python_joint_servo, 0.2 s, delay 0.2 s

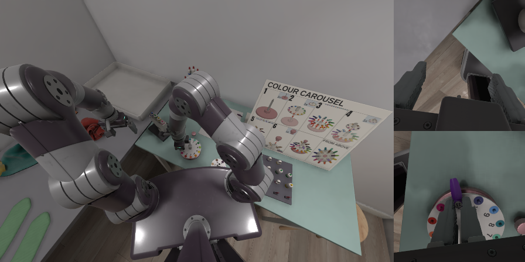R joints -41 32 18 113 0 17 137, 315 36 48, 0 0 -100, 99 -10 0, 11. L joints 19 12 13 115 0 39 -19, 378 301 183, 1 0 -100, 0 -100 0, 94. Torso joints 782. Base. Camera 8 -8 746, 50 -7 -86, -14 -99 0
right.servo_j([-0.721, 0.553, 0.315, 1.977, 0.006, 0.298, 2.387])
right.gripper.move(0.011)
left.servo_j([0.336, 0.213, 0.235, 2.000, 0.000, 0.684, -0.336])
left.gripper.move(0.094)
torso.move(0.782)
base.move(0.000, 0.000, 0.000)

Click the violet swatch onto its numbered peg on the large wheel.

right.servo_j([-0.719, 0.572, 0.323, 1.968, 0.008, 0.282, 2.392])
right.gripper.move(0.000)
left.servo_j([0.336, 0.215, 0.235, 1.997, 0.000, 0.685, -0.336])
